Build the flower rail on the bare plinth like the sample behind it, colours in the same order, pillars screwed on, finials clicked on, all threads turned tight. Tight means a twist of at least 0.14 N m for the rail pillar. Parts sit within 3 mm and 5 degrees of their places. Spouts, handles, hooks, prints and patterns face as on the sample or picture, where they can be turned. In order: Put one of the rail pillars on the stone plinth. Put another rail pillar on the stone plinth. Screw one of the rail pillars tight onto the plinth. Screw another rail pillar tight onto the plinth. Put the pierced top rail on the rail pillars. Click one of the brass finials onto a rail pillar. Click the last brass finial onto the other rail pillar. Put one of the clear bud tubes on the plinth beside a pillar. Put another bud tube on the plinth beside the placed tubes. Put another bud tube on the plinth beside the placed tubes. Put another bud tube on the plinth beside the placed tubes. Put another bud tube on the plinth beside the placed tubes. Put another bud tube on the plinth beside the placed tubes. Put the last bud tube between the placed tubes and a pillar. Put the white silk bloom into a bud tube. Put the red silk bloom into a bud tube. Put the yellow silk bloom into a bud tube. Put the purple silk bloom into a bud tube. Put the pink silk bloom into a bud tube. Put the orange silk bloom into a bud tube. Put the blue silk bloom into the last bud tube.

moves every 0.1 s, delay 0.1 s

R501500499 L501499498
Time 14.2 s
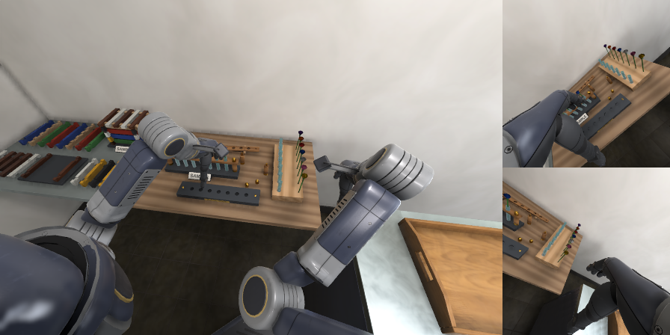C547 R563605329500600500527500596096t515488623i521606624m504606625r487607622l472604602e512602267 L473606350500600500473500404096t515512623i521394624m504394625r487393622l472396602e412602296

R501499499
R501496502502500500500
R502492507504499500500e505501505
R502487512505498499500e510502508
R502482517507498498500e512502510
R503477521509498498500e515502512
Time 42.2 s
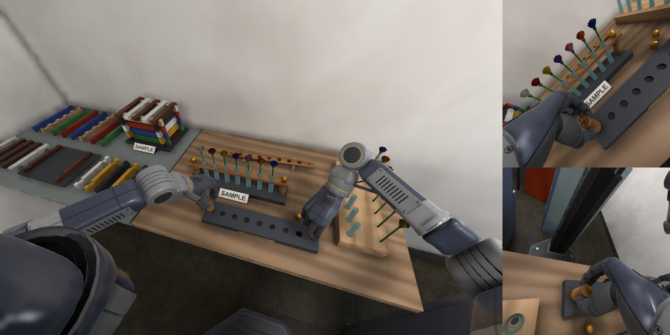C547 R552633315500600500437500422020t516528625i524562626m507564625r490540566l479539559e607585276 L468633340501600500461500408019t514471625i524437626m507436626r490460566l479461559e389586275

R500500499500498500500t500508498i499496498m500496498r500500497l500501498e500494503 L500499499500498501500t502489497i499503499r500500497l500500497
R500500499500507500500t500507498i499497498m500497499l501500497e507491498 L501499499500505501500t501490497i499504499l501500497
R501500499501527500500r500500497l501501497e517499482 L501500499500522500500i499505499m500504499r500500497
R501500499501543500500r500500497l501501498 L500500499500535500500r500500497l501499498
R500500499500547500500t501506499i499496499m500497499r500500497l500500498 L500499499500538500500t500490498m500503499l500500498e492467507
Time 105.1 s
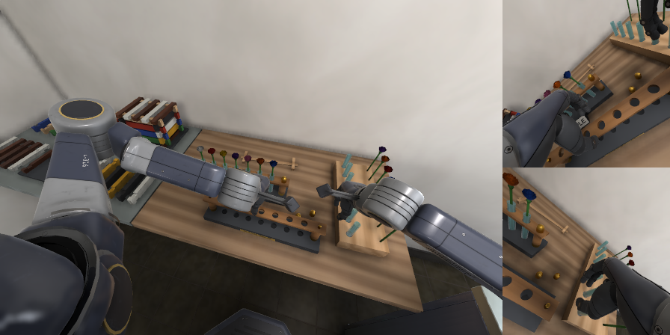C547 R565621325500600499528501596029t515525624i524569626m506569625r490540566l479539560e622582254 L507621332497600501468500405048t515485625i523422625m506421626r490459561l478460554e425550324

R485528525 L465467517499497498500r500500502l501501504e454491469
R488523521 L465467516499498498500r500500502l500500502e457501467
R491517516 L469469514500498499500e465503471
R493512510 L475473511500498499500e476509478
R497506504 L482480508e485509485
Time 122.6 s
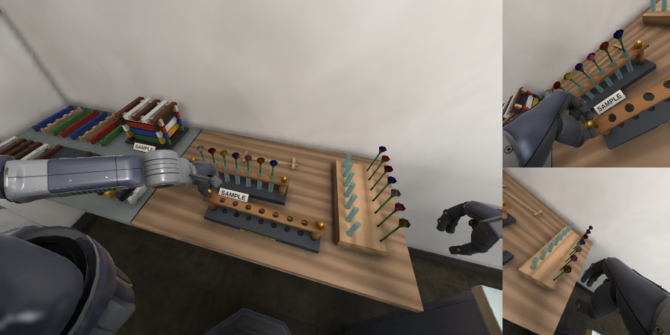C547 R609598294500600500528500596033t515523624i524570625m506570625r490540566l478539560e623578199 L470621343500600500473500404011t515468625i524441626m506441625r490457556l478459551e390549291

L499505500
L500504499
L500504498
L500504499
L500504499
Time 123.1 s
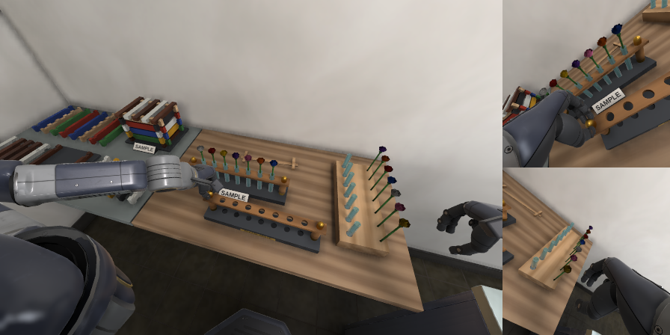C547 R609598294500600500528500596033t515523624i524570625m506570625r490540566l478539560e623578199 L469625343500600500473500404011t516468625i524441626m506441625r490457556l478459551e390552292

hold
hold
hold
hold
hold
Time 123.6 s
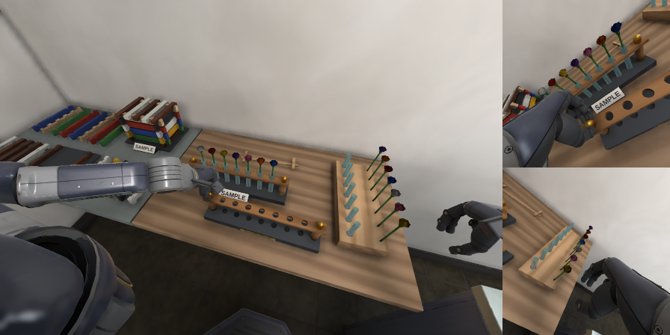C547 R609598294500600500528500596033t515523624i524570625m506570625r490540566l478539560e623578199 L470626343500600500473500404011t516468625i524441626m506441625r490457556l478459551e390552292

Lt503478492i498512495m499508496r500501501l501500501
L500502499t504467485i496518493m499514493
L500504499t505462481i496520491m499517491
L499505499
L500508499r499499499l500499499
L500510499t506463481
L500512499t505463481i493517492
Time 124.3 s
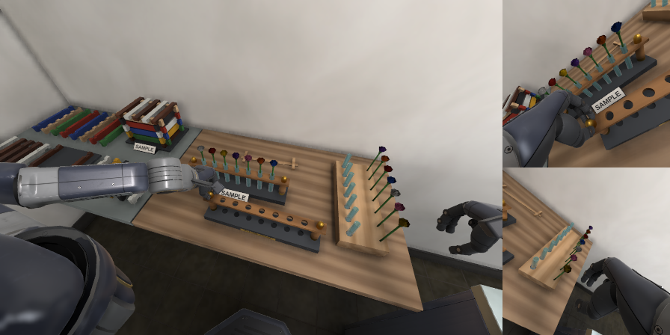C546 R609598294500600500528500596033t515523624i524570625m506570625r490540566l478539560e624578200 L469626343500600501473501404009t515466624i527444625m508441625r490457557l479458552e390553293

L500514499
L500515499
L500515499e501505503
Le500505502
hold
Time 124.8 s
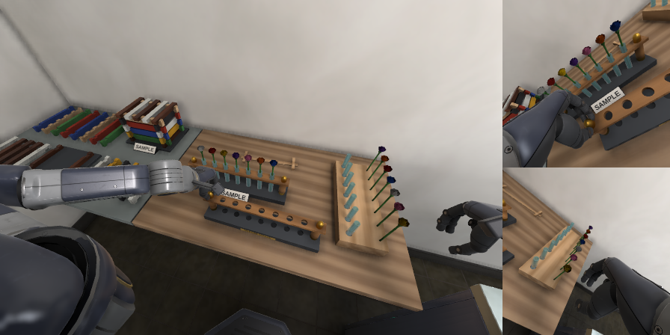C546 R609598294500600500528500596033t515523624i524570625m506570625r490540566l478539560e623578200 L470627344500600501473501404009t510467623i526445624m508441624r489457556l478458551e390554293

L499512499
hold
L499511499t509466484i494514494m497516492
L499506499t508473489i495510496m497513494
L499501499t507481494i496507498m497509497r500500499
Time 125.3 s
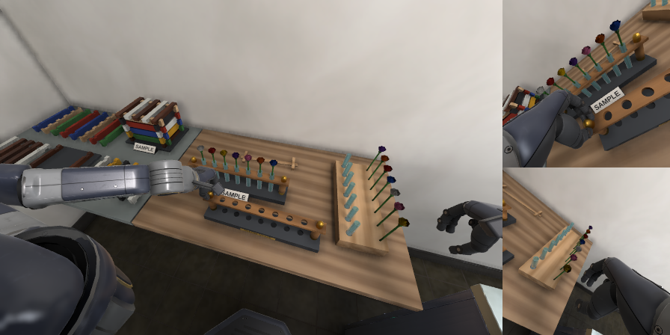C546 R609598294500600500528500596033t515523624i524570625m506570625r490540566l478539560e623578200 L470627343500600501473501404010t510467623i524444625m507441624r489457556l478458551e390554293

L499498499t506486496i498506498m498507498
L499496499t506489497i499505498m500505498
L499496499t505490498i499504499m500504499
L499495499t504492498i499504499m500503499r500500501
L499494499t503493499i499503499l500501501
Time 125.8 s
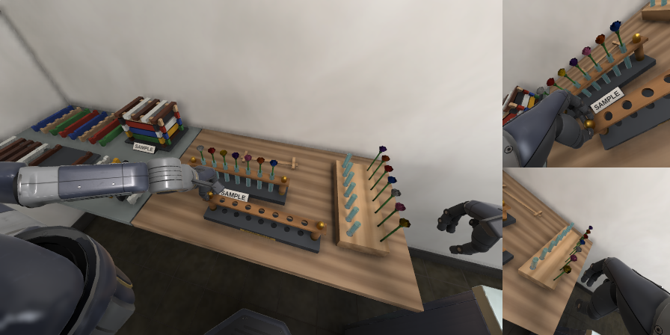C547 R609598294500600500528500596033t515523624i524570625m506570625r490540566l478539560e624578199 L470626342500600500473500404012t511468624i524442626m506440626r490457556l478458551e390552292

L499494499t502495499m500503499r500501502l501501502
Lr500501502
L500498499t501496499i499503499m500502499r500501503l501501502
Ll500501502
Lt501497499m500501499r500501502
Lr500501502l500500502
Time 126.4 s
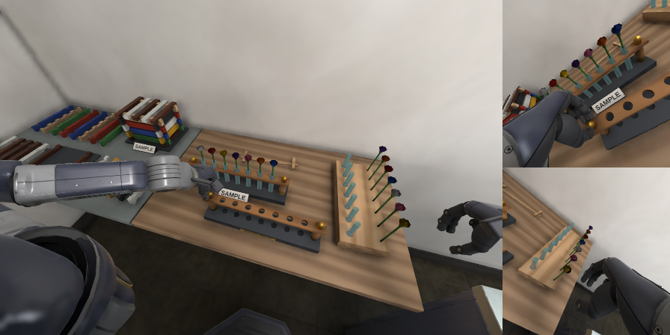C547 R609598293500600500528500596033t515523624i524570625m506570625r490540566l478539560e623578199 L470624343500600500473500404012t513468624i524442626m506441625r490459561l478460555e390551292

hold
R499500499t500504500i500497500m500497500 Lt501498500i500502500m500501500
R496501501500497500500i500499500m500499500r500500499l501500499 L499499499t500499500i500501500r500500499l500500499
R491502504500494500500i500497500m500498500r499500500l501500500 L499498499t500501500i500499500m500499500
R485505509500489500500t500503499i500499500r500500499l500500499 L500498499t500502500i500498500m500498500
R480508514500485500500t499500500i500499500r500500501l500500501 L500496499t500504500i500496500m500496500
R480509515500483500500 L500490499500501500500t500505500i500495500m500495500
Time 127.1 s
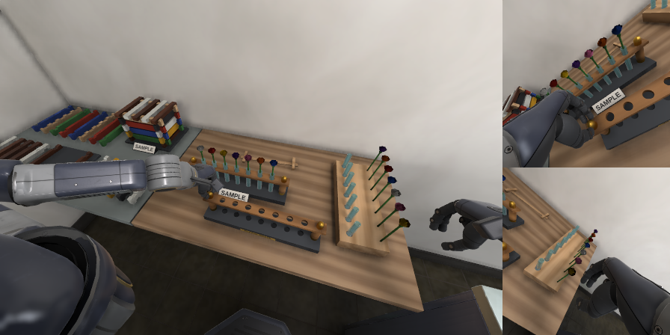C547 R604600297500600500516500599025t516527624i524568625m506568625r490540565l479539559e625580204 L470624343500600500473500404015t513469624i524440626m506439625r490459560l478460554e390551292

R481509514500482500500e503504514 L498484500t501507500i500490500m500491500r500500502l501501502e501483496
R483509512501482500500e502503513 L493483501500501500500t502505500r500501503l501501503
R484508511501482500500l500500499 L486484502500503500500l501501503
R484508511500482500500 L476485506500507500500r500501503
R484508512500482500500 L468483510500510500500i500500499r500500502l500500502e490485466
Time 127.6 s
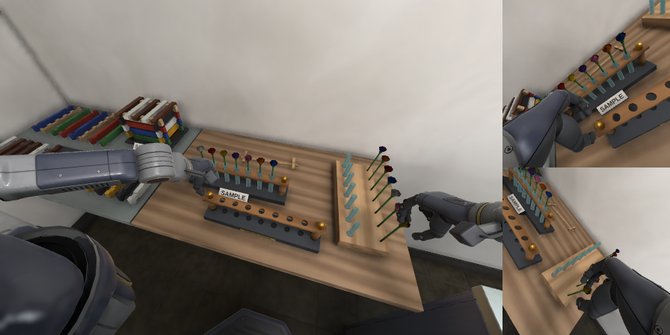C547 R595605304500600500482500598027t515526624i524568625m506568625r490540567l479539560e626582212 L465616343500600500469499405032t514476624i524429626m506430625r490460563l479461557e388541284

R485508512500483500500 L464481513500512500500r500500502e488495464
R485508511500483500500 L462478515500514500500e490504469
R485509511501483500500 L462476516500516500500r500500501e492513478
R484511512501483500500 L463475517500516500500e493517486
R483514513500483500500 L467477515500514499500e496517495
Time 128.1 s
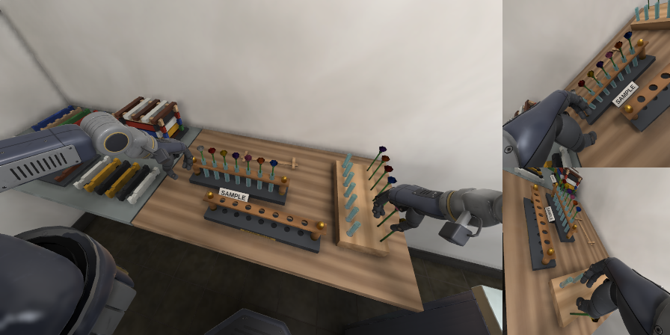C547 R587609310500600500454500589027t515526624i524568625m506568625r490540567l478539559e627584220 L447606351499600500449499414032t514477624i524430625m506430625r490460565l478461559e384542270

R483516513500483500500 L472481513500511500500e498514501
R487516510500486500500 L479488510501508500500e499508502
R492515505500491500500 L485494507e500504503
R496509501500496501500 L491497503500502501500
R499503499
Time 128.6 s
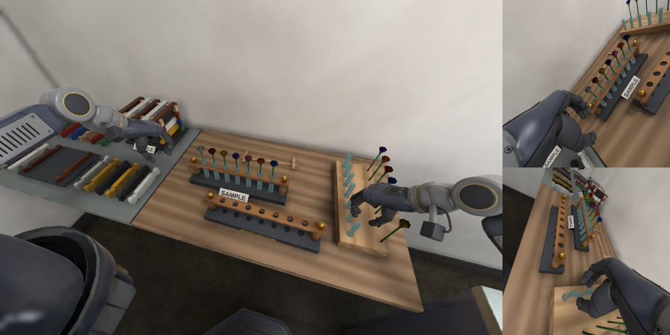C547 R580618316500600500431501573027t515526624i524568625m506568625r490540567l478539559e626587230 L433598358501600500435501424032t514477624i524430625m506430625r490460566l478461559e383548269

hold
hold
hold
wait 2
R501500499 L501500498
R502500498 L502500498
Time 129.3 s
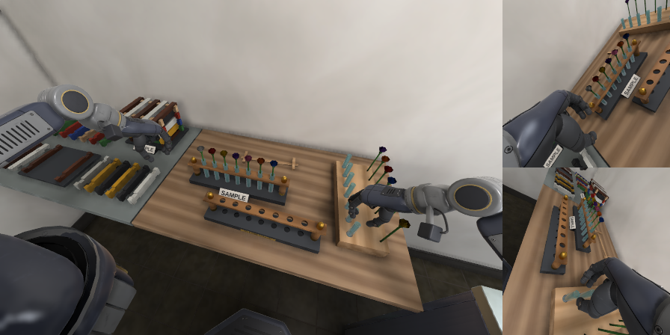C547 R579619317500600500431500572027t515526624i524568625m506568625r490540567l478539559e626588230 L433598358500600500434500425032t514477624i524430625m506430625r490460566l478461559e383548269

hold
hold
hold
R500503500
R500507499501499499500
R500511499
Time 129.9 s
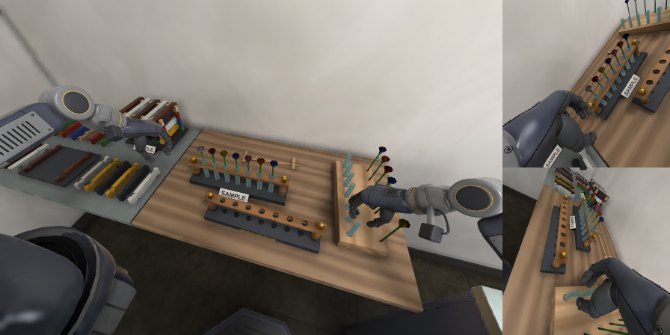C547 R580620317500600500431500572027t515526624i524568625m506568625r490540567l478539559e625589229 L433598358500600500434500425032t514477624i524430625m506430625r490460566l478461559e383548269

R501514499
R501515499
R500513499t500505500i500496500m500496500
R500509499i500495500
R500506499t500505500i500495500m500496500
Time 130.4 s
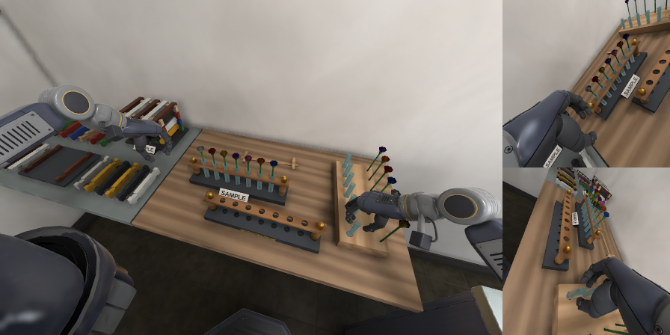C547 R580627317500600500430500572025t515527625i524567625m506567625r490540567l478539559e623592228 L433598358500600500434500425032t514477624i524430625m506430625r490460566l478461559e383548269

Rt500505500i500495500m500496500
Rt500505500i500495500m500496500
Rt500505500i500495500m500496500
Rt500500499i500499500m500496500
Rt500499499i500500499m500495500
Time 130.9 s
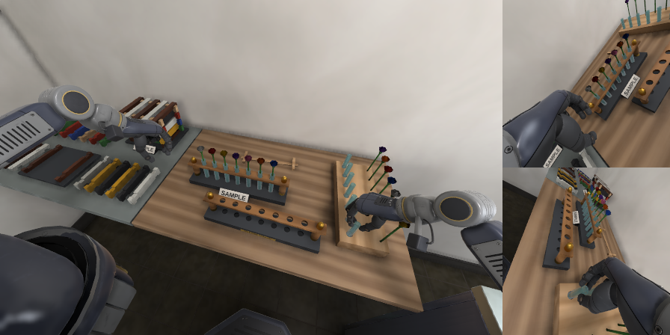C547 R580628317500600500430500572011t515534625i524560626m506559625r490540567l478539559e623593228 L433598358500600500434500425032t514477624i524430625m506430625r490460566l478461559e383548269

Rm500495500
R500498499t501506499i499496499m500500499r500500499
R500489499r500500497l501501499
R500479499l501501498e506488505
R498474500e507486508
